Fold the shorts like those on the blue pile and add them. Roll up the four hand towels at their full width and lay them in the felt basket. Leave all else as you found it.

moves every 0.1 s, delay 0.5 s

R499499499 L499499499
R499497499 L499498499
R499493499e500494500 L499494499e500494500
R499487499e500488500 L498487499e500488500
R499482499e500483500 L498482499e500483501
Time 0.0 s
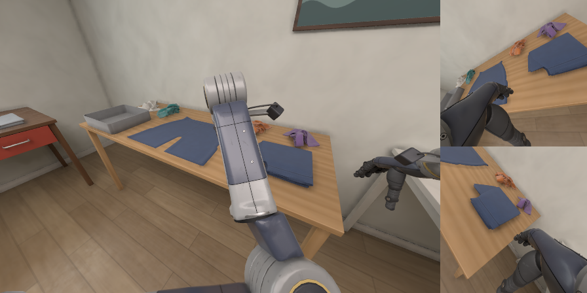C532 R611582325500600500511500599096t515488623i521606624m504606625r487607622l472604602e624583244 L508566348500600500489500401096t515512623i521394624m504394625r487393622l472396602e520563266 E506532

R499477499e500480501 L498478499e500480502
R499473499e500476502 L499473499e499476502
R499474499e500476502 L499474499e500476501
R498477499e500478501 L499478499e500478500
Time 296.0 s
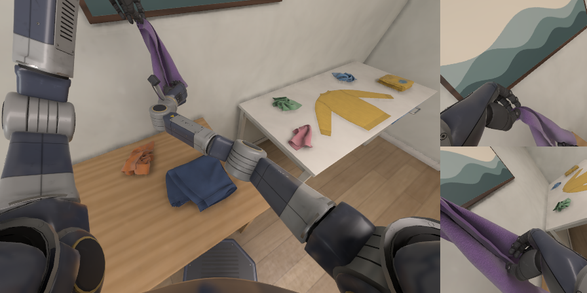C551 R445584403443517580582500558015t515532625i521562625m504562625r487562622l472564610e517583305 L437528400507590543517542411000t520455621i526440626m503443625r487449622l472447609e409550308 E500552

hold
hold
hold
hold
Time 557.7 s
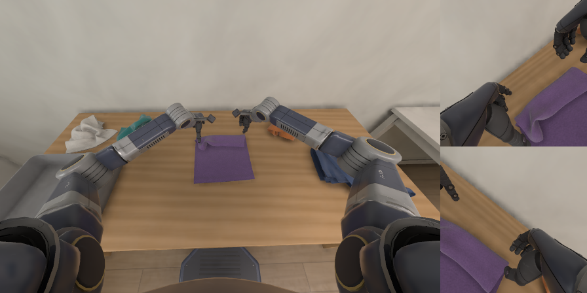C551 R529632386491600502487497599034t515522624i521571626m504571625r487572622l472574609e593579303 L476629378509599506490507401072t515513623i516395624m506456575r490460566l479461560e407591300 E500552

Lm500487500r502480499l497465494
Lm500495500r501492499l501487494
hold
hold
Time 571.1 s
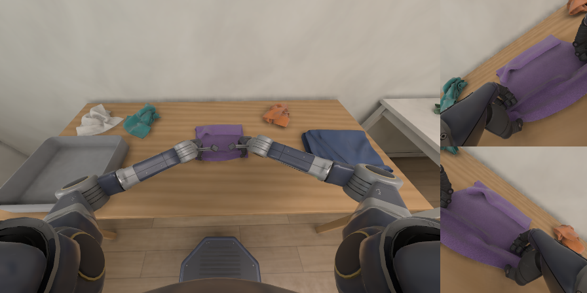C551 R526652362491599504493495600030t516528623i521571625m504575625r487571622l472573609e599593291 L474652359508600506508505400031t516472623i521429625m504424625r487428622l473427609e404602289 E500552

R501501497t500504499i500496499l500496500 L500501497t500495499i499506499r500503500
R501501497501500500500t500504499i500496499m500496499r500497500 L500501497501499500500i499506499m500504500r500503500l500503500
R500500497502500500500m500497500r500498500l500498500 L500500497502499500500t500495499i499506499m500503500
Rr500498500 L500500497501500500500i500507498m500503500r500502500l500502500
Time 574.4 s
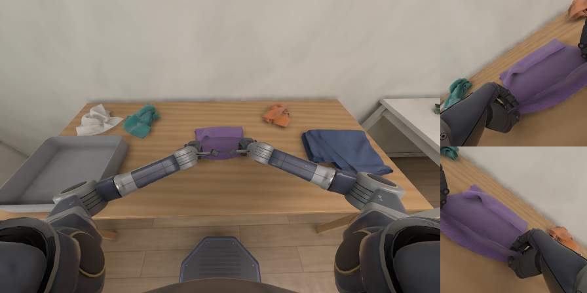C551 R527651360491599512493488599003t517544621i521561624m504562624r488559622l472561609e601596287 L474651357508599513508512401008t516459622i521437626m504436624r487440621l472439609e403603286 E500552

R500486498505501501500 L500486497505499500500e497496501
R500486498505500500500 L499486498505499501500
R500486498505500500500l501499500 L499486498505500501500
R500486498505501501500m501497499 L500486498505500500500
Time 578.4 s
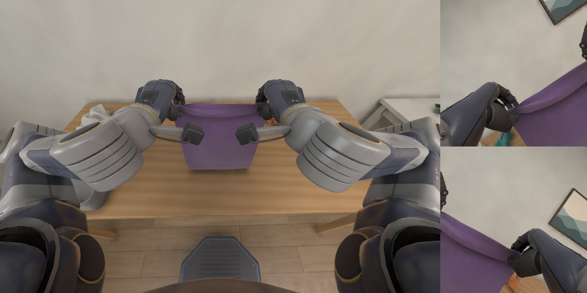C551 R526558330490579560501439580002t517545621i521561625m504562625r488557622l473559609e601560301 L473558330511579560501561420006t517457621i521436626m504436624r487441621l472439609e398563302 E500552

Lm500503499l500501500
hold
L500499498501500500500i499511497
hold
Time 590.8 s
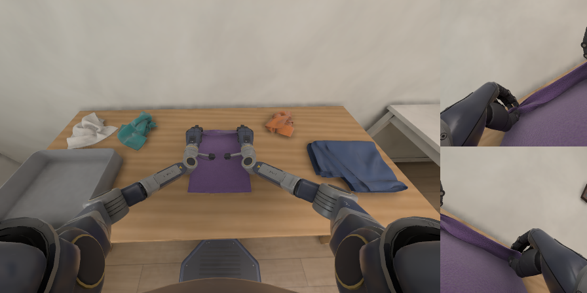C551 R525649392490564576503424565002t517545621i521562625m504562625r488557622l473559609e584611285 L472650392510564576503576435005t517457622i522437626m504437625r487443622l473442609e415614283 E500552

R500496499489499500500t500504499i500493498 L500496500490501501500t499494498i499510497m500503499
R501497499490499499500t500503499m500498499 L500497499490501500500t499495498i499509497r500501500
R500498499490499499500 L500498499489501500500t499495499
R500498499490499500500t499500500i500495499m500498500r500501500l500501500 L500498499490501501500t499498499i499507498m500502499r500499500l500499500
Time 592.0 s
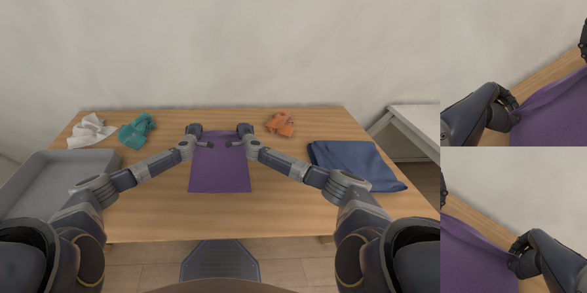C551 R525648392490586550500449586009t516537623i521560625m504561625r488561622l473562609e589602292 L472649392511586550500551414011t516465624i521439625m504439625r487440622l473438609e409604291 E500552

R500499498491499499500t500497500i500504500m500504500r500504500l500503500 L500499498491501501500t500502500i500497500m500497500r500497500l500496500
R500499497491500500500 L500499498492501501500t500502500
R501499497491500500500t500496500i500503500m500504500r500503500l500504500e496482510 L500500497492500500500t500503500i500497500m500497500r500497500l500497500e503483511
R500500497492499499500i500503500r500503500 L499500496492500500500t500503500i500497500m500497500r500497500l500497500
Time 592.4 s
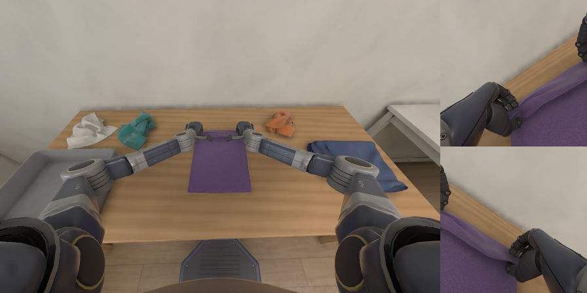C551 R525648390490593536499464593019t515529625i521563625m504564625r488564622l473566609e590593298 L472649391510593535498536407021t515472624i521436625m504436625r487435622l473434609e407594297 E500552

R499499497493499499500t500496500i500503500m500503500r500503500l500504500 L500499497493501501500t500503500i500497500m500497500r500497500l500497500
R500499496494500500500t500497500i500503500m500503500r500503500l500503500 L500499497493501501500t500504500i500496500m500496500r500496500l500497500
R500499496495499500500 L500499496494500500500
R500500497497499500500 L500499497497500500500i500497500
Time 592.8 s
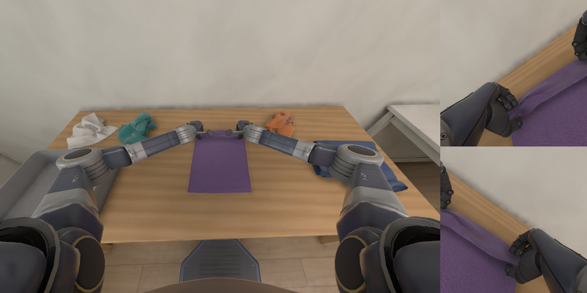C551 R525649389490597522498478597026t515527624i521567625m504568625r488568622l473569609e590585302 L472649390510597522496523403026t515473624i521433625m504433625r487432622l473430609e408587302 E500552

Ri500501500r500501500l500501500 Ll500499500
R500499499
hold
R500498499 L500499499i499501500m500501500r500501500
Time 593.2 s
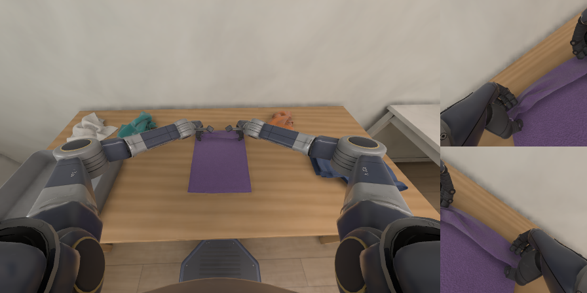C551 R525649388491599513497487599033t515523624i521571625m504571625r488571622l473573609e589580305 L472649388509599513495513401032t515476624i521430625m504430625r487429622l473427609e409581305 E500552

R499493500502500500500 L502494500502500500500
R498489503503501500500 L503490503503500500500i500501500
R497492511498500500500e489488510 L503492511498500500500
R496497518492499499500 L504496518492501500500
R496498515493499500500 L503498514493501500500
Le508494506
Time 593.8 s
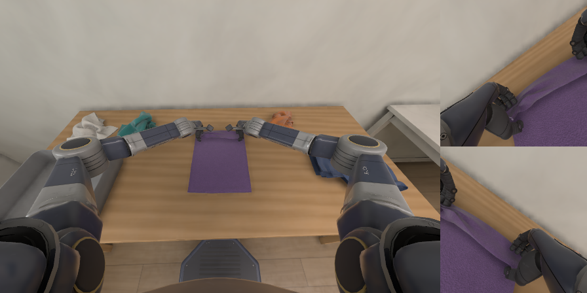C551 R525649387491599510496490599035t514522624i521572625m504572625r488573622l473575609e589579306 L472649388509599510495510401036t515478624i521427625m504428625r487427622l472425609e409580305 E500552

hold
hold
hold
hold
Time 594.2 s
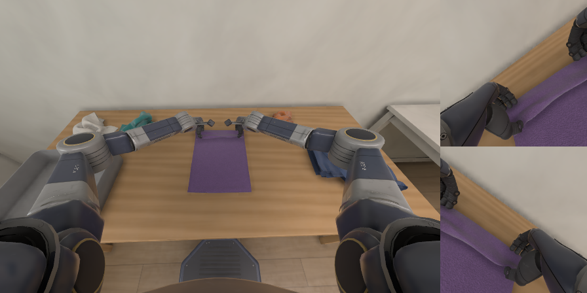C551 R524646393491599507496493600035t514522624i521572625m504572625r488573622l473575609e584575310 L474646393509599506495507400036t515478624i521428625m504428625r487428622l472425609e413578309 E500552

hold
R500500499
hold
hold
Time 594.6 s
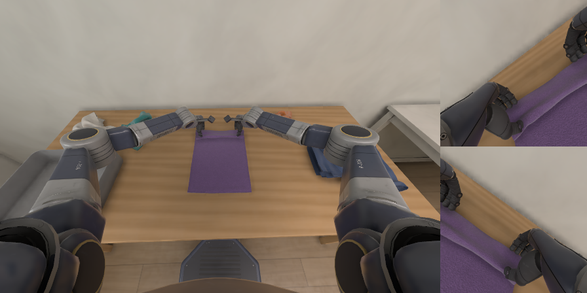C551 R524645393491599504495495600035t514522624i521572625m504572625r488573622l473575609e583574310 L474646394509600504495504400036t515478624i521428625m504428625r487428622l472425609e414576310 E500552

hold
R500506504494500499500t501502500i500497500m500498500r500497500l500497500 L500505504494500501500t500499500r500502500l500502500
R500511508489500499500t501505499i500498500m500499500r500494500l500494500 L500511508489501501500t501495499i500503500m500501500l500503500
R499512506491499500500t500502500i500497500m500498500r500497500l500497500 L501513506491501500500t500497500m500502500
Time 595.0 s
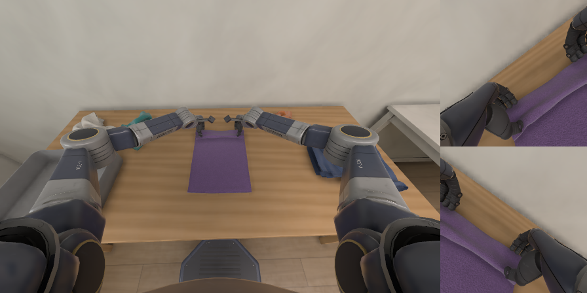C551 R524646393491599504495495600035t514522624i521572625m504572625r488573622l473575609e583574310 L474646393509600504495504400036t515478624i521428625m504428625r487428622l472425609e414576310 E500552

R500511501495499500500t500505499r500496500l500496500 L500512501496500500500t501494499r500504500l500505500
R500506497t501509498i500496499m500498500 L500506498499500500500t501489498i500506499m500503499r500505500l500505500
R500502497t501513497i500495498m500497499r500497500l500497500 Lt501485496i500507498m500503499
Rt501509498i500495499m500498500 Lt500489498i500505499r500503500l500503500
Rt500503500i500498500r500498500l500498500 Lt500497500r500502500l500502500
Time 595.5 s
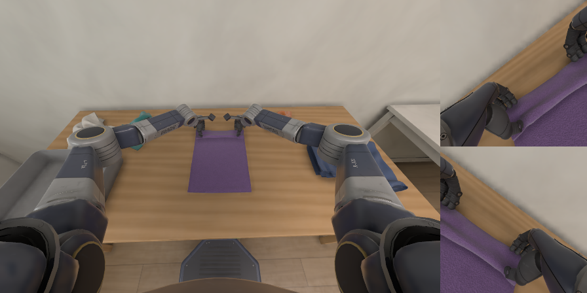C551 R524648395492600496495504600032t515524624i521570625m504571625r488570622l472572609e578575312 L474648395508600495494496400034t515477624i521428625m504429625r487429622l472427609e419576312 E500552

Rt500499501 Lt500502501i500500501m500501501r500502500l500502500
Rt500505499i499497500m500499500r500498500l500498500 L499502498499500500500t500501500i500501500m500501501r500502500l500502500
R500502499t500506498i499496499m500498500r500498500l500498500 L499502499t500499500m500501501r500502500l500502500
R500502500499500500500t500510497i500494499m500496500r500498500l500498500 L500502499498500500500t500493498i500504499m500503500r500502500l500502500
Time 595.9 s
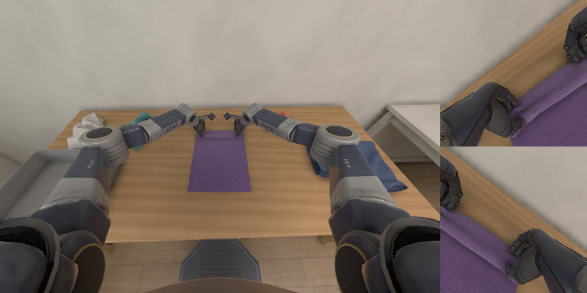C551 R524651396492599491494508599022t516531623i521567624m504569625r488566622l472568609e575577313 L474651396508599492494492401021t516468623i521434625m504432624r487434622l472432609e422578313 E500552

R500501500498500500500t500510497i500494499r500498500 L500502499t501490498i500506499m500503500
R500501500498500500500l500499500 L500502500498500500500t501491497m500503500r500502500l500502500
R500501500498500500500t500509498i500495499m500497500r500498500l500498500 Lt500494498i499505499m500503500
R500501500498500500500 L500501499498500501500t500495498i499505499m500503500r500503501l500503500
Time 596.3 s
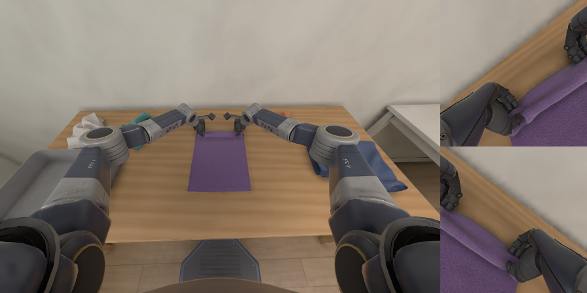C551 R524651396492599491494508599017t516534623i521565624m504567624r488564622l472566609e575577313 L474651396508599491494492401015t516465622i521436625m504434624r487437621l472435609e422578313 E500552

R500501500498500499500t500509497i500495498m500497499r500498500l500498500 L500501500497500501500
R500501500498500499500t500509497i500494498m500496499r500498500l500498500 Lt501494498i500505499
Lm500501500r500501500l500501500
Lt501493498m500501500r500501500l500501500
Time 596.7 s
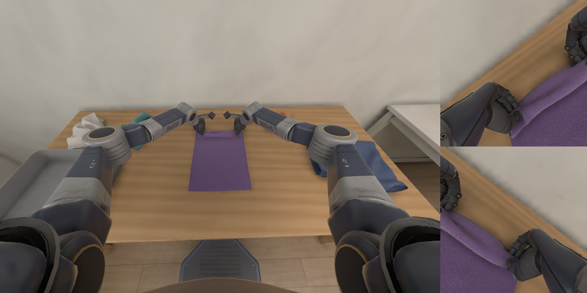C551 R523651397492599489494510599010t517538622i521561624m504564624r488562622l472564609e574577313 L474651397509599489493490401004t516458621i521440624m504438624r487439621l472437609e424578313 E500552

R501501498t500509497 Li500505498l500502500
Rr500499500l500499500 Li500506498m500502500r500501500
Lt500492497
Rt500509497i499494499 Lr500501500
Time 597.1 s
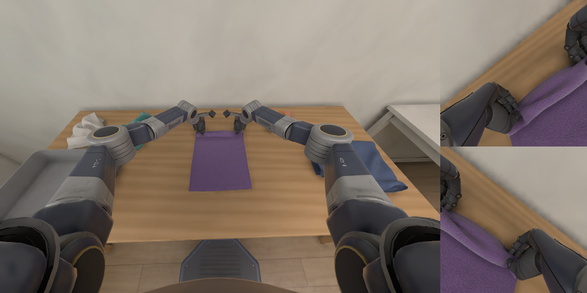C551 R523651397492599487494513599007t517539622i521561624m504563624r488560621l472562609e571577314 L474651397508599486493487401003t516458621i520441624m504441623r487442622l472440609e426578314 E500552

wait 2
Rt500510496i500493498m500497499r500499500l500499500
Rm500496499
hold
R501501498500500500500
R501497498502500500500 L499497498502500500500
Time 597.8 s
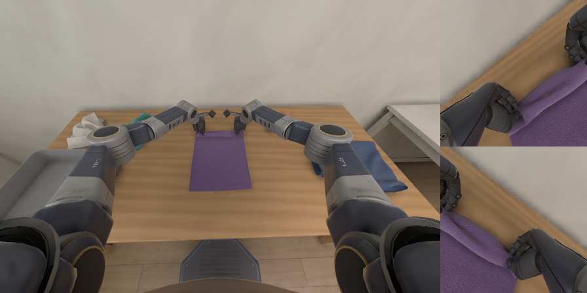C551 R523651397492599486494513599006t517539622i521560625m504561624r488558621l472559609e572577314 L474651397508599486493487401002t516458621i521441624m504442624r488444621l472442609e426578314 E500552

R502492497506501500500 L498491497506499499500
R502490496509501500500e516492497 L498489495509499499500
R501491494510501501500 L499491493510499500500l501501500e483494495
R501492492510501501500t500510497 L500493492510499500500i499507498e486495495
R501493492510501501500 L500494493510499499500e487499494
R500495492510501500500r500499500 L500495492510499499500
R500498490510501500500t500510496l501499500 L499497490510499500500m500502500
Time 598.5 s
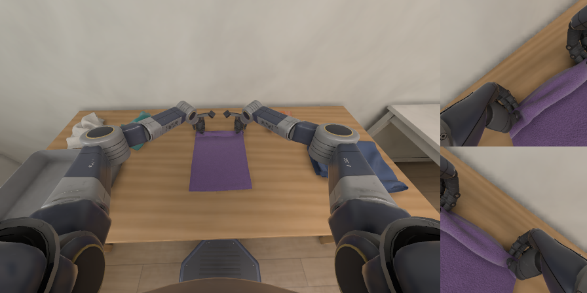C551 R524649396492599492495507600006t517540622i521560625m504561624r488557621l472559609e575576313 L474649397508599492494493400002t516458621i521441624m504442624r488444622l472442609e423577313 E500552

R500498490510501501500i500492498m500496499 L500497490510499499500
R501497490510501501500 L500497490510499499500r500501500
R501498489510501500500 L500498489510500500500t501492498i500508498m500503499
R500500489511501500500t500510496i499491497r500499500 L500500489510500500500
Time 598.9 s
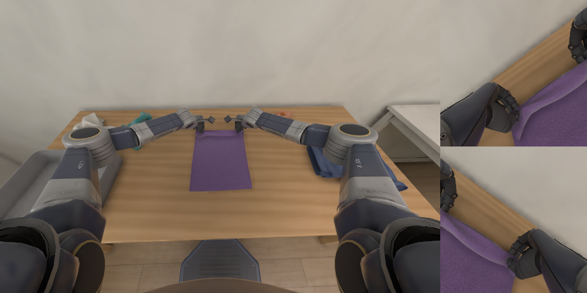C551 R524646395491599508496492600005t517540622i521561625m504561624r488557621l472559609e582573311 L474646395509599508495508400002t516457621i521441625m504442624r488444622l473443609e415575310 E500552

R500501489511501501500l500499500 L499501489511499499500l500501500
R500501490510500501500 L500501490511499499500t501491497i500510497m500504499r500501500l500502500e495521486
R500501490509500500500 L500501490509499500500r500502500
R500502490509501500500e503517488 L500502490508499500500
